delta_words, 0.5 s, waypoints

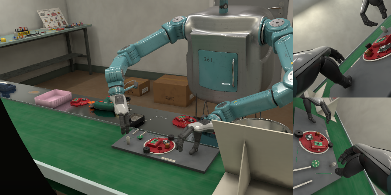R -122 545 1083, -1 100 0, 15 0 -99, 23, tips 15 28 125, 24 66 125, 7 66 125. L 108 579 955, -49 79 -38, 61 62 49, 59, tips 16 -10 121, 24 -84 125, 7 -84 126. Base. Camera 624, -2 36 93, 100 6 0

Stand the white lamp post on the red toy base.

R right 7 down 13 near 6 tipaway 0 close 1t500500500i500500500m500500500 L right 2 down 7 tipaway 0 open 13t498514500i500499500 B500500500
